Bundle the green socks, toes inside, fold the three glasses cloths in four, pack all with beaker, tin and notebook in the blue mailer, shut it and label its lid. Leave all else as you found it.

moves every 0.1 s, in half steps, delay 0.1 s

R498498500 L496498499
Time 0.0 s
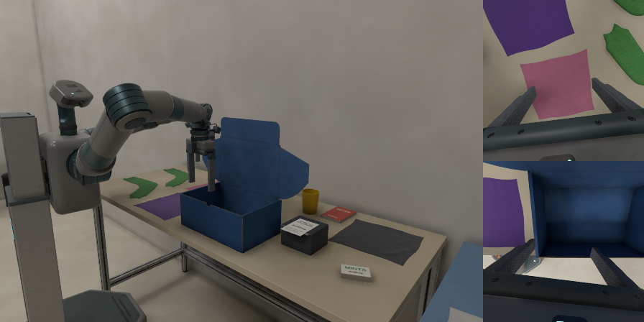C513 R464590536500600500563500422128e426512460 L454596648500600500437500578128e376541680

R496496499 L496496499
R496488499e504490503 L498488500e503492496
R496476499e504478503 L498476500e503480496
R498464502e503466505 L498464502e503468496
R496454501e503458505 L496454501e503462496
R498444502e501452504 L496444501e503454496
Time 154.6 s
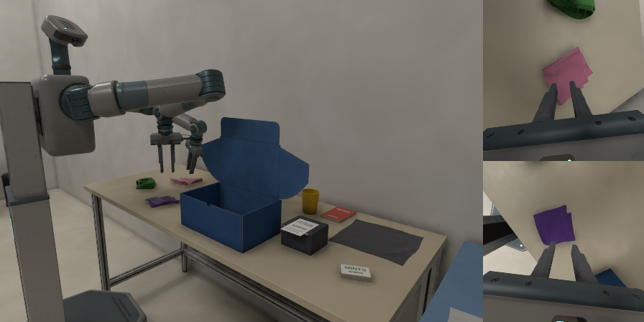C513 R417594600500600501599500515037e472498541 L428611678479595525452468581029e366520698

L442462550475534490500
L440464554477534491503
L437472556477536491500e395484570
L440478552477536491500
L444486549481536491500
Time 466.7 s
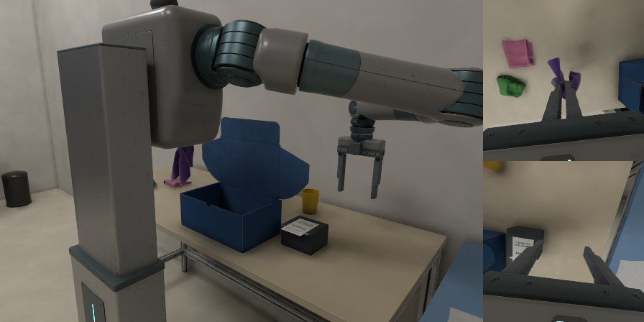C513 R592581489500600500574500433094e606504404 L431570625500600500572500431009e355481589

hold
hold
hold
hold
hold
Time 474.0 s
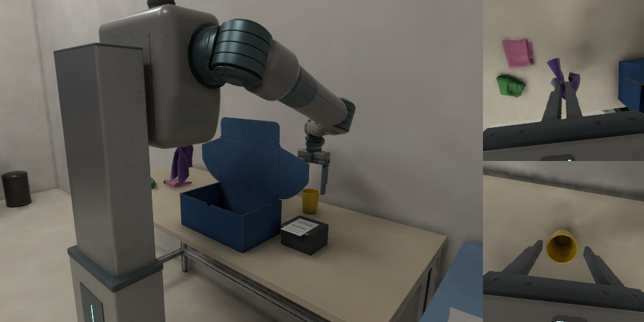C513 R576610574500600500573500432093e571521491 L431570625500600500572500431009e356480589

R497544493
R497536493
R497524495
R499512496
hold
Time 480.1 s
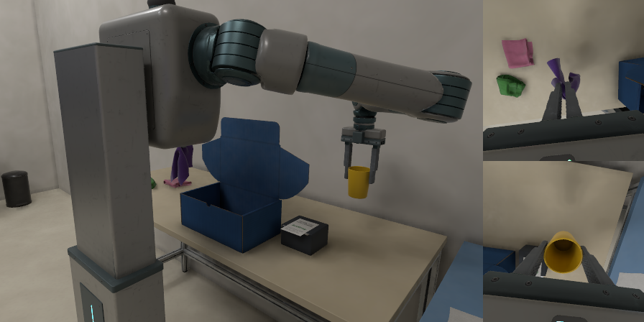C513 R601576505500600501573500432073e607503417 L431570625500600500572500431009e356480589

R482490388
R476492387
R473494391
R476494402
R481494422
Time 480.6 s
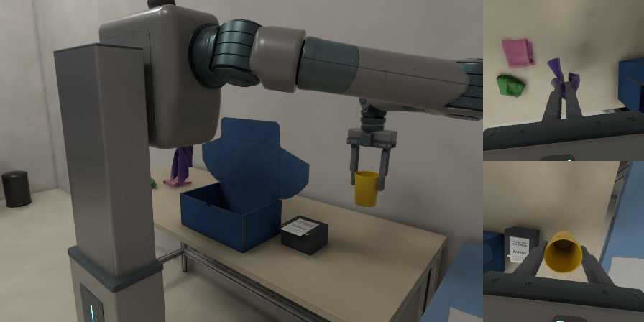C513 R597574480500600501573500432073e605499393 L431570625500600500572500431009e356480589

R486494443
R492496469
hold
hold
hold
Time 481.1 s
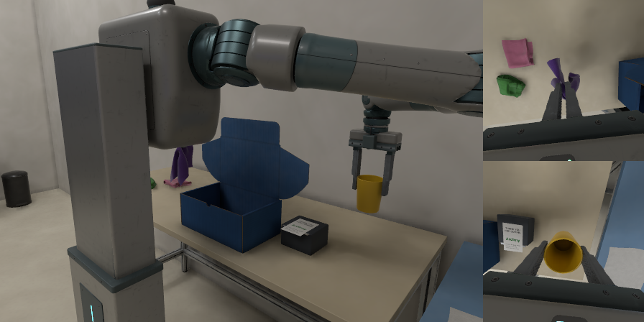C513 R595574471500600500573500432073e603498386 L431570625500600500572500431009e356480589

hold
R498498498
hold
R498500500
hold
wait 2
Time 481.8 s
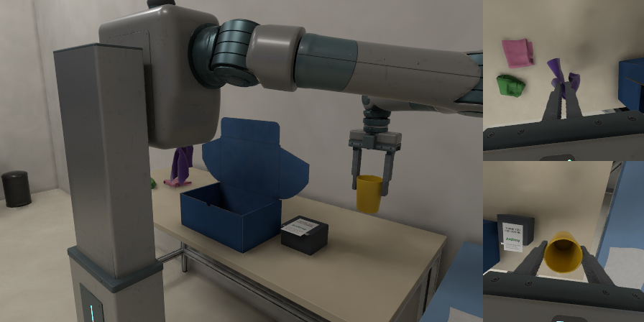C513 R595574471500600500573500432073e603498387 L431570625500600500572500431009e356480589

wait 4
B494503499
B482508498
B468514496
B457519495
B451523494
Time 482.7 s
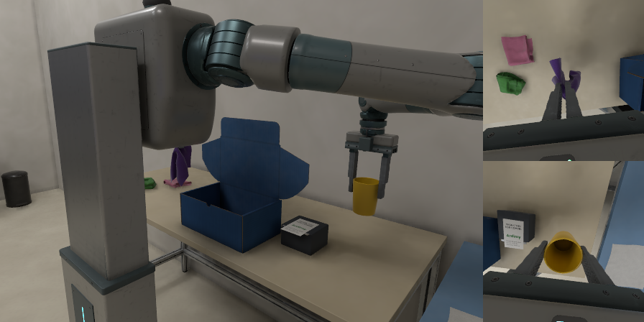C513 R586575466499600500573501431073e590498379 L424570621499600500572501430009e345480584

B451523495
B456520495
B466515496
B480509497
B493504499
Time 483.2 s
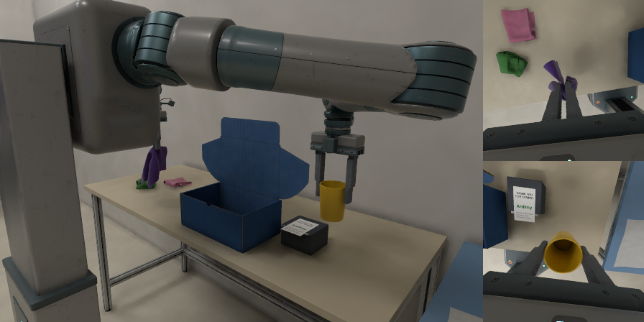C513 R561573453500600500571500430073e568498368 L402570611500600500570500429009e327480578

B501507499
B503516499
B503526498
B504536498
B504545497
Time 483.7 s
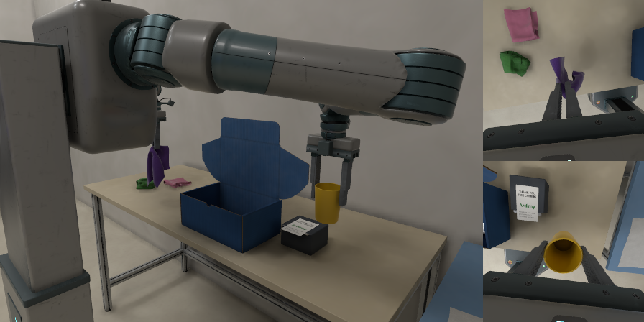C513 R558575458499600501571501430073e561498375 L399569617499600501570501428009e321480586

B505553496
B506558496
B507562496
B507564495
B508566495
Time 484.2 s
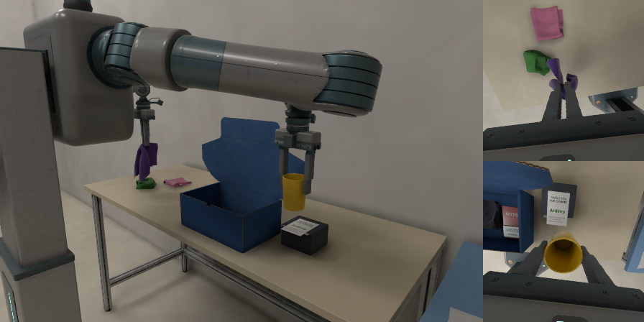C513 R537574480500600500570500429073e539498397 L381570641500600500569501428009e302480612

B508566495
B507564496
B506561496
R501498496 B506556496
B506550496
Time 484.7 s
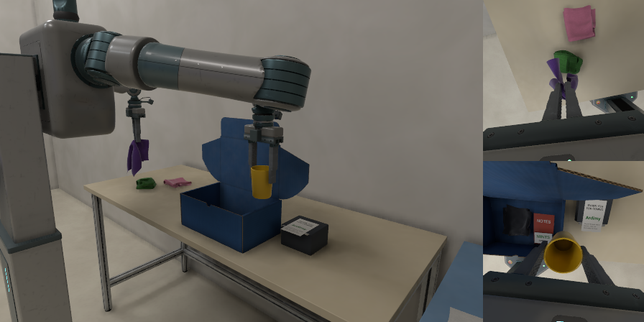C513 R514574505500600500569500427073e516498422 L361570669500600500568500426009e283480640

B505542497
B503534498
B502524498
B502514499
hold
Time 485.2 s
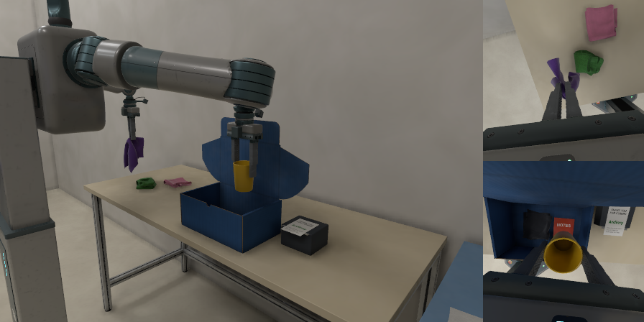C513 R503573519500600500568500427073e505498433 L351570684500600500567500426009e274480654

hold
hold
hold
hold
L496500501
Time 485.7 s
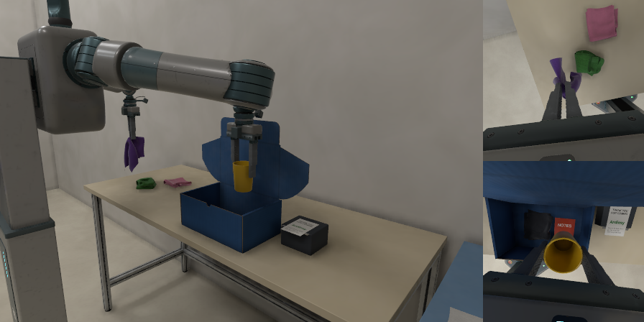C513 R503574518500600500568500427073e505498433 L351569683500600500567501426009e274480654

hold
hold
hold
hold
hold
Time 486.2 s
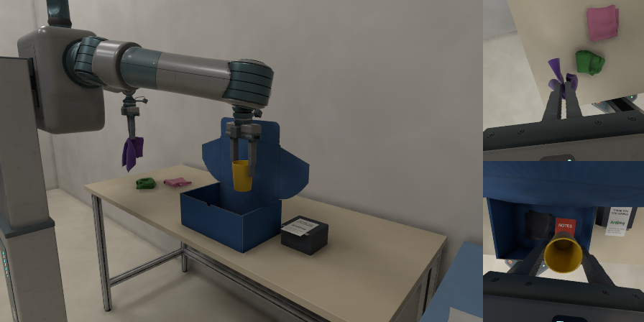C513 R503574519500600500568500427073e505498434 L351570684500600500567500426009e274480654

R498498498
hold
hold
hold
hold
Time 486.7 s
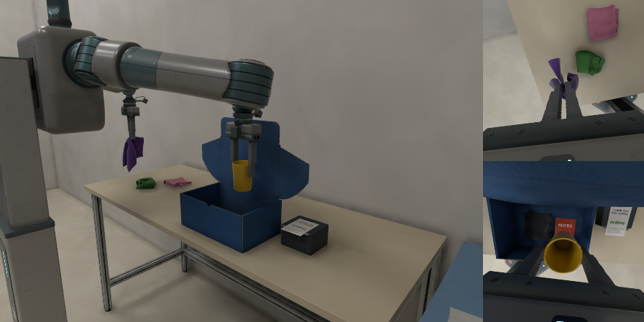C513 R503574519500600500568500427073e505498433 L351570684500600500567500426009e274480654

hold
hold
hold
hold
hold
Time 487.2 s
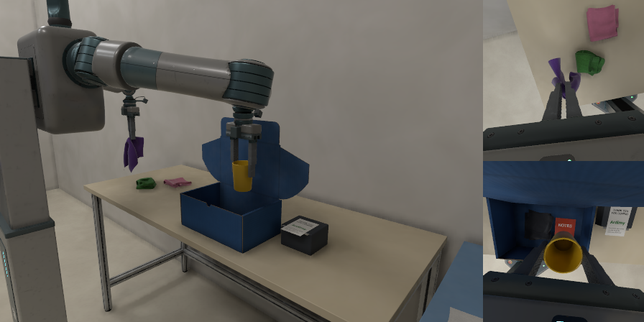C513 R503574519500600500568500427073e505498433 L351570684500600500567500426009e274480654

hold
hold
hold
hold
hold
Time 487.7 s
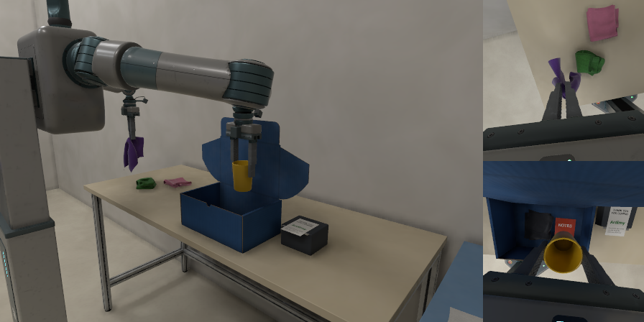C513 R503574519500600500568500427073e505498433 L351570684500600500567500426009e274480654

hold
hold
R500500498
R502512500500498500500
R504530503500496500500
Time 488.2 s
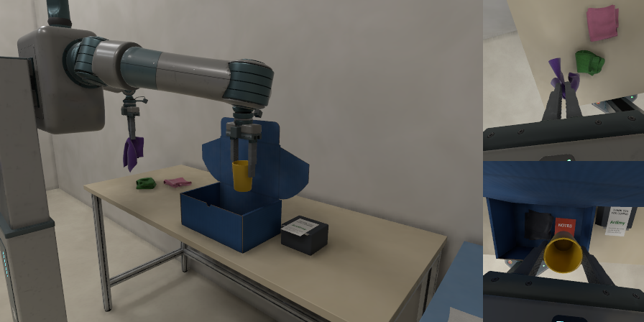C513 R503574519500600500568500427073e505498434 L351570684500600500567500426009e274480654

R509552505500494500500
R513570508500492500500
R513582508500492498500
R509588505500492498500
R506590503500494498500
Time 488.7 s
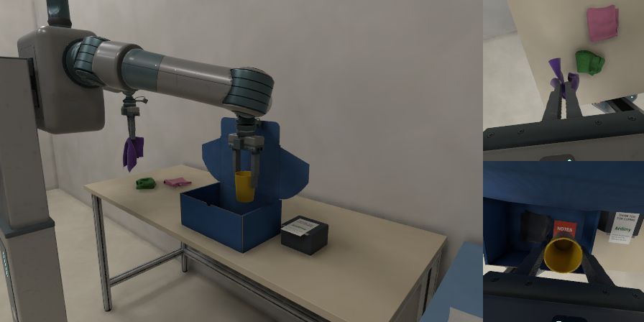C513 R506588520500600500572500430073e505505437 L351570684500600500567500426009e274480654

R504590501
R500586498
R500578498e497532520
R500562498e500520516
R500542500e500516514
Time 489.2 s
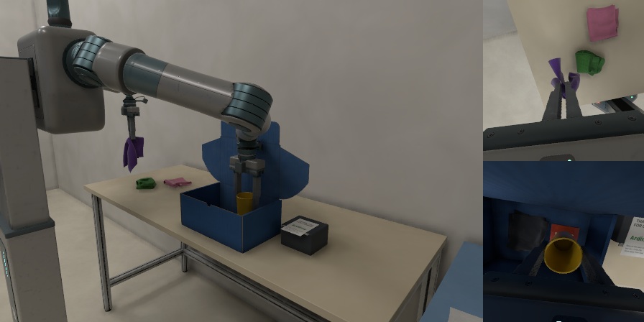C513 R506608521500600500573500432073e505512441 L351570684500600500567500426009e274480654

R500522500
R498508498
hold
hold
hold
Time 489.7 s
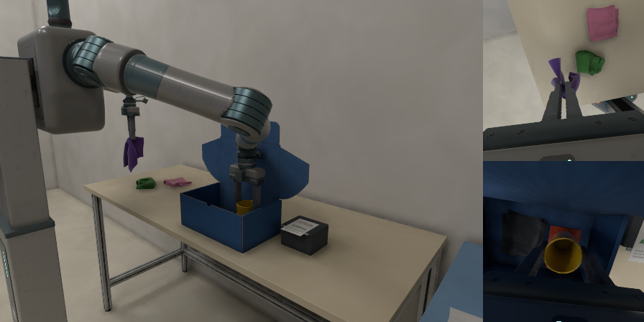C513 R506612521500600500573500432073e504514441 L351570684500600500567500426009e274480654

hold
hold
R500502498
R500504498
R498508498
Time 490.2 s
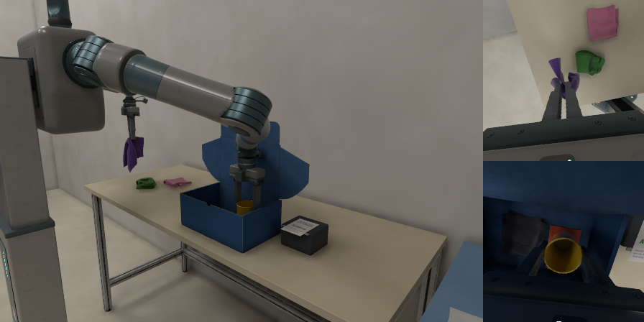C513 R506612521500600500573500432073e504514441 L351570684500600500567500426009e274480654

R498508498
R498510498
R500510500
hold
R498498498
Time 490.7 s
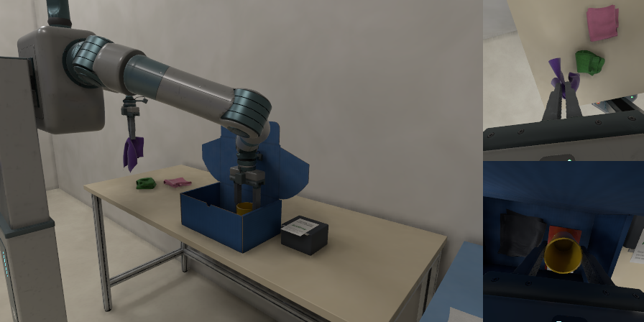C513 R506614521500600500573500432073e504515442 L351570684500600500567500426009e274480654

hold
hold
hold
hold
hold
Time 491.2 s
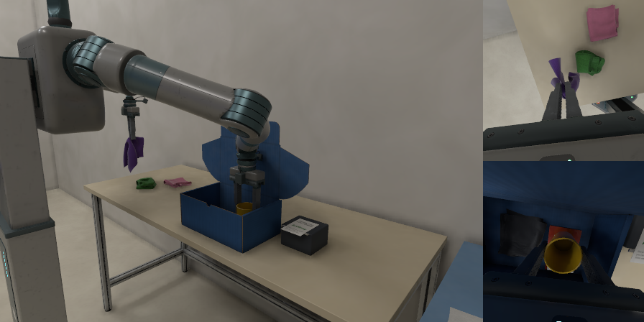C513 R506614521500600500573500432073e504515442 L351570684500600500567500426009e274480654

hold
hold
hold
R500498498500500500514
hold
hold
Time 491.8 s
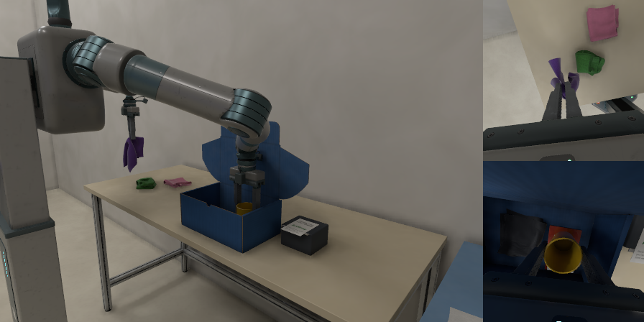C513 R506614521500600500573500432087e504515442 L351570684500600500567500426009e274480654

hold
hold
hold
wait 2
R498480500 L503498494
R498458500 L507498491500502500500
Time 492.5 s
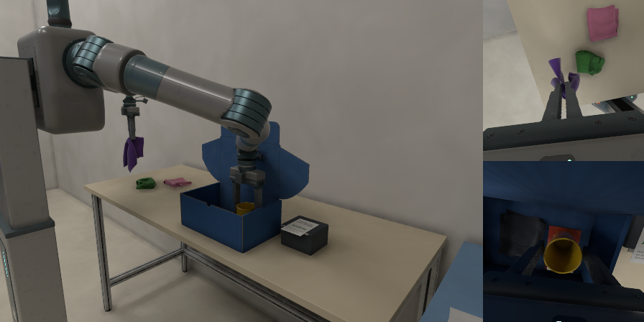C513 R506613521500600500573500432087e504514441 L351570684500600500567500426009e274480654

R500426498 L516496486
R496406497500498502497 L523496481500504500500
R483394504502490502500 L539496471
R466394509500482502500 L552498461
R439404519500474500497 L570498449
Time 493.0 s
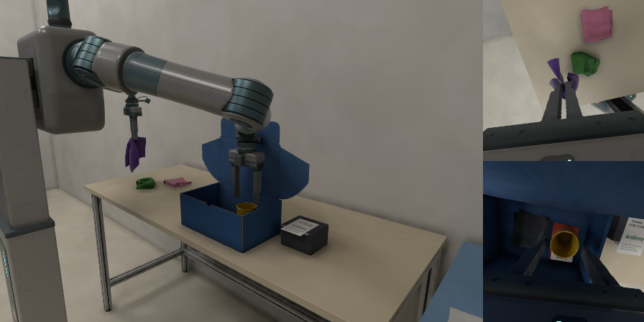C513 R504594522500600501576500436084e505507438 L358569679500600500565500424009e279480656

R417420530500470500500e515482535 L579498441
R404446537500466502497e517494553 L577498442e569488524
R403468543498462502500 L566498449e566486522
R402486546498460502497 L555498457
R401492554500458500500 L548496460
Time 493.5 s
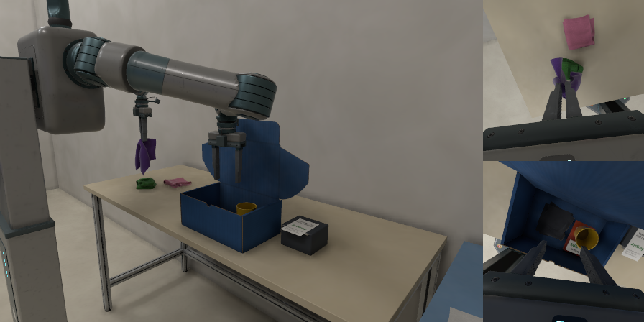C513 R484582530500600500591500458075e509506449 L374569668499600500565501424009e293478661

R401496558500458500497 L544498462
R398496562500458500500 L542498464
R403496559500460502497 L539498467
R409496554500464502500 L537498469
R429496542502472502497 L528498476
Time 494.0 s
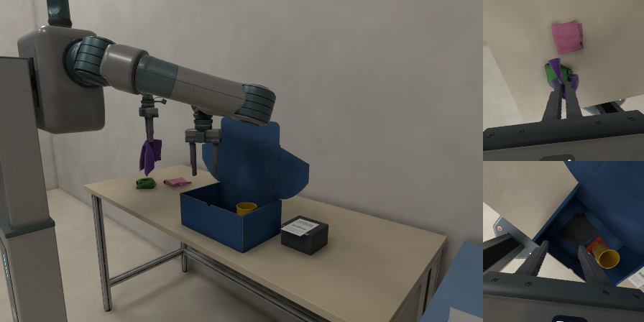C513 R463581544500600499599500488069e510512473 L383569661499600500565501424009e302477664

R449498529502478500500 L521498481
R472498514502488500497 L510496487
hold
R496498497500500500497
L500498498
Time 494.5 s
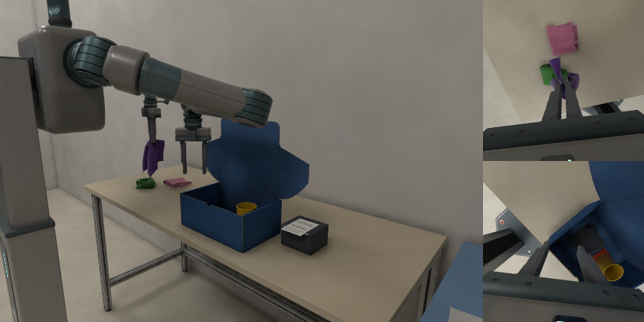C513 R456581548500600500600500498060e509514481 L386569658500600500565500424009e305477664

R500500498500500500497
hold
R498500498500500500497
hold
R498500498500500500497
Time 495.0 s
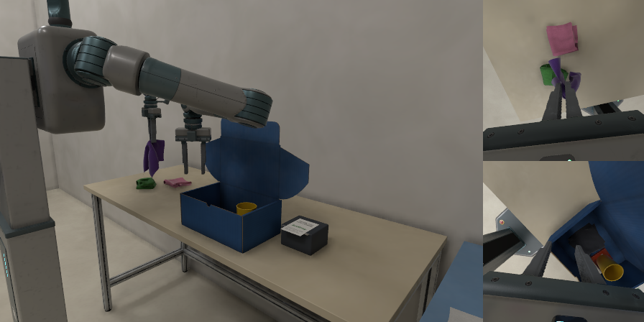C513 R456581548500600500600500498054e509514481 L386569658500600500565500424009e305477664

hold
R500500498500500500497
hold
R498498498500500500497
hold
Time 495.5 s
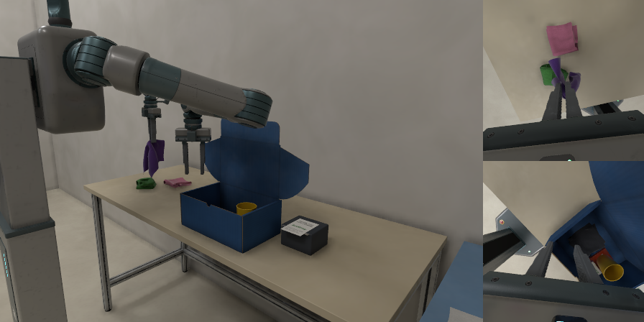C513 R456581548500600500600500498045e509514481 L386569658500600500565500424009e305477664

hold
hold
hold
hold
hold
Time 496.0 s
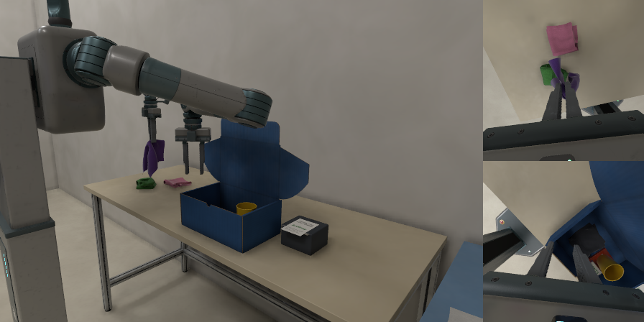C513 R456581548500600500600500498045e509514481 L386569658500600500565500424009e305477664

hold
hold
B501502500
B503510498
B505521496
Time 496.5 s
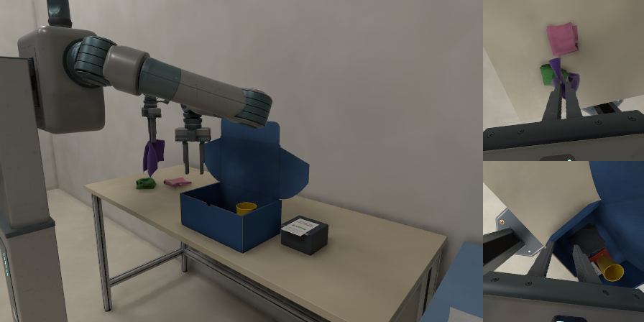C513 R456581548500600500600500498045e508514483 L386569659500600500565501424009e304477666

B508532493
B512542492
B515551490
B516557489
B517560488
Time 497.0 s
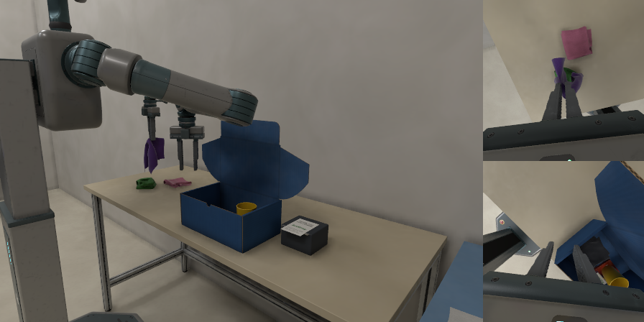C513 R445581568500600500600500495045e495514499 L379570681500600500563500422009e298477689

B517561488
B517561488
B516558488
B515553489
B513545491
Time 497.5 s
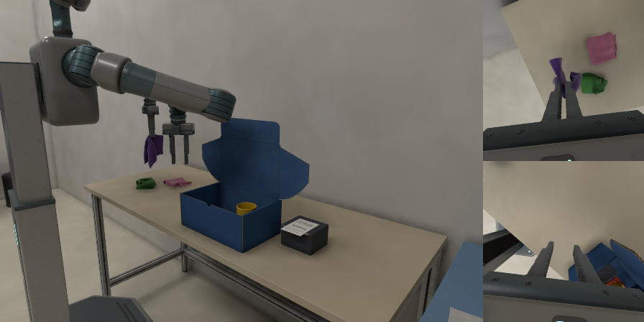C513 R432581593500600500600500490045e479514522 L371570709500600500559500419009e291477721

B510536493
B507526495
B504516497
hold
hold
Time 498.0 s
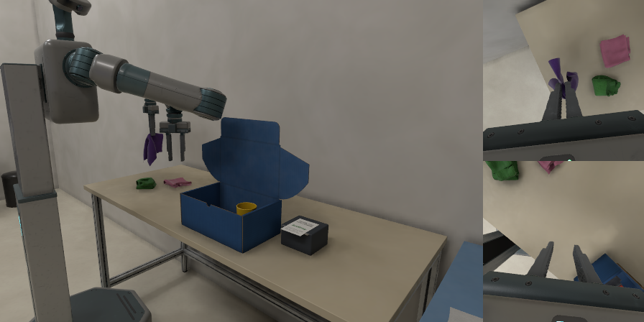C513 R427581603500600500599500488045e473514531 L369570720500600500558500418009e289477734

hold
hold
hold
R498498502 L498500502
hold
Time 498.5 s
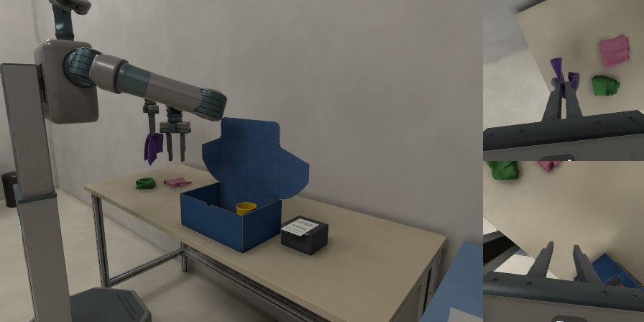C513 R428581603500600500599500488045e473514531 L369569720500600500558500418009e289477733

hold
hold
hold
hold
hold
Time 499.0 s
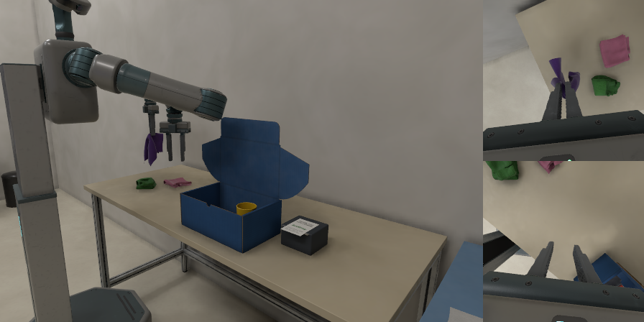C513 R428581603500600500599500488045e473514531 L369569719500600500558500418009e289477733

hold
hold
hold
hold
hold
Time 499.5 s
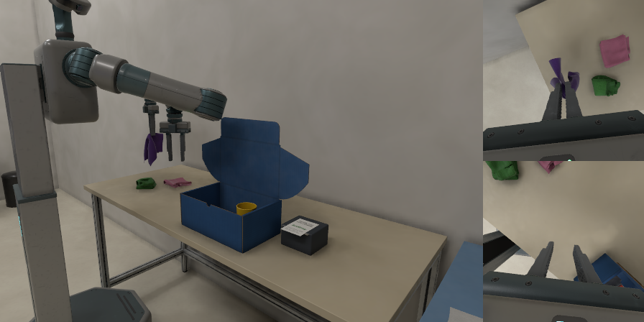C513 R428581603500600500599500488045e473514531 L369569720500600500558500418009e289477733

hold
hold
hold
hold
hold
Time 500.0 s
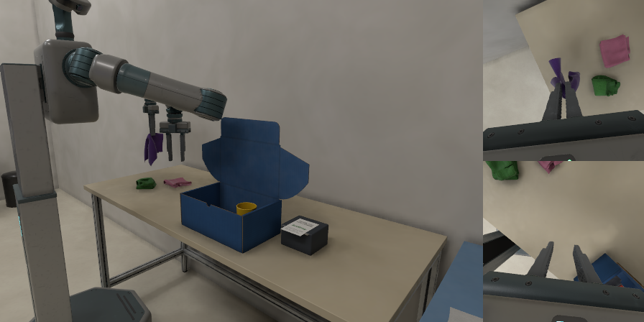C513 R428581603500600500599500488045e473514531 L369569720500600500558500418009e289477733

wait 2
R492502513500494500500
R483506532500488500500
R471512558500478500500
R463514577500472500500
R456516593500468500500
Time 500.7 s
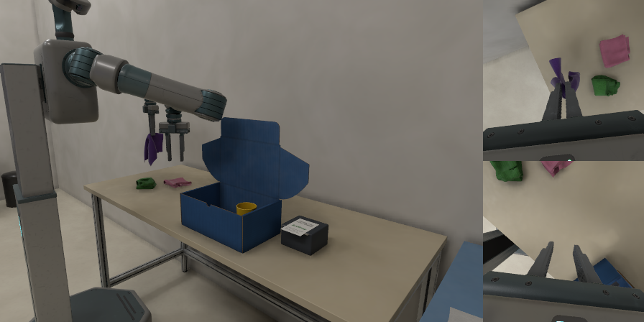C513 R424583610500600500600500497045e472516543 L369569719500600500558500418009e289477733

R453516598500466500497
R451518598502464498500
R454520594502464498500
R456522593502464500500
R463526592502464500500
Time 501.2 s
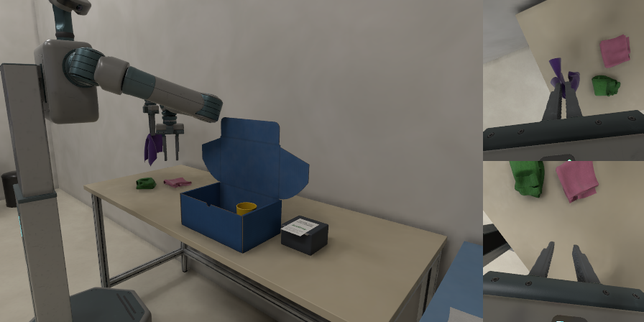C513 R414587632500600499597500524042e465520567 L369569720500600500558500418009e289477733

R467536588502466500500
R470546585502468500500e459512577
R472558583502470500500e455516572
R474564581502470500500
R477566575502472500500
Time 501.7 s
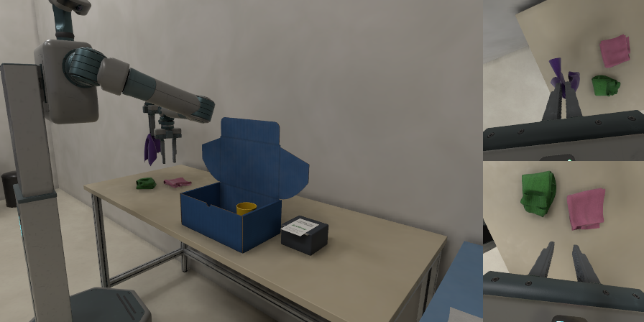C513 R407598652500600499588501548042e455523585 L369569720500600500558500418009e289477733

R480564568502474498497
R484550554504480499497
R488534539504486499500
R495516518502492500500
R497506506
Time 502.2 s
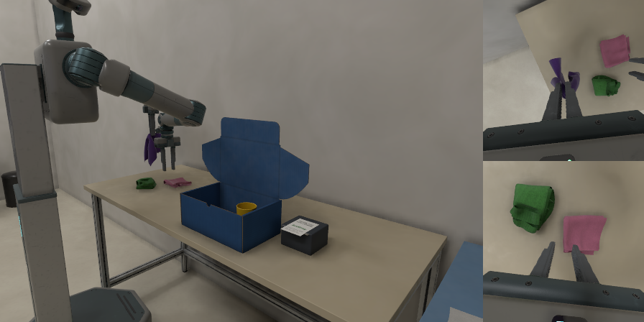C513 R403609665500600499578500562039e447527594 L369569720500600500558500418009e289477733

hold
hold
hold
hold
hold
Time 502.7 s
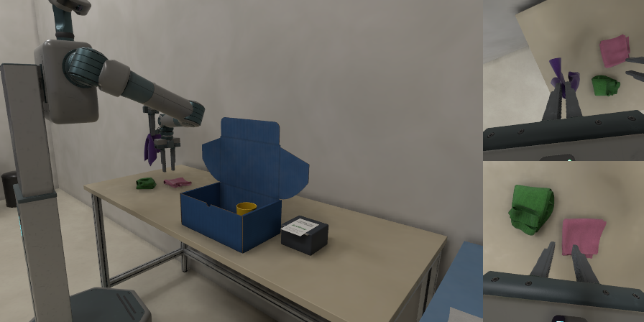C513 R403610666500600500578500563039e447527594 L369569720500600500558500418009e289477733

hold
hold
R503496496
R503496494
hold
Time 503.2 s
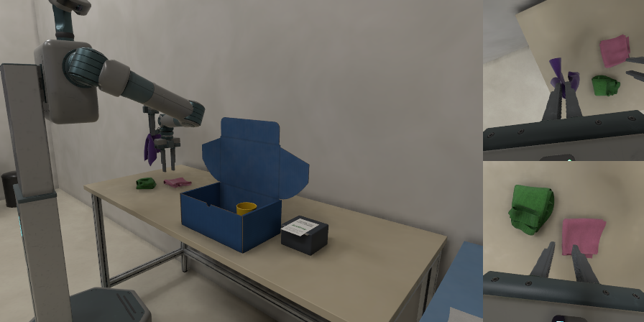C513 R403610666500600500578500563039e447527594 L369569720500600500558500418009e289477733

hold
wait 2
R498510500502496498500
R498526502505492497500
R497548504507486495500
R497562506507484493500
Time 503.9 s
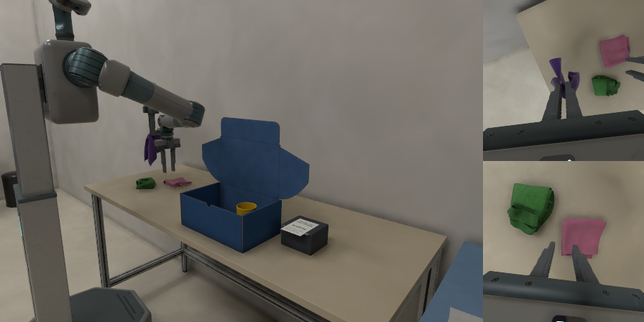C513 R403613666501600501576498565039e446529594 L369569720500600500558500418009e289477733

R497570506507486495500
R497568504505492497500
R500556500
R498538498
R500520498
